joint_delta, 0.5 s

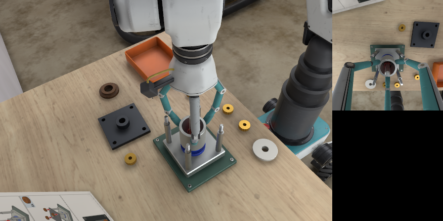R joints 112 10 -96 73 -75 92 2, 565 95 104, 0 0 -100, -49 -87 0, 51, tips 0 -32 199, 27 16 199, -27 16 199. Torso joints 254. Camera 750 373 594, -26 -56 -79, -86 51 -8

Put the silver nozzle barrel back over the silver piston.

R490502495507493490503485t500509498i488493497m514493496
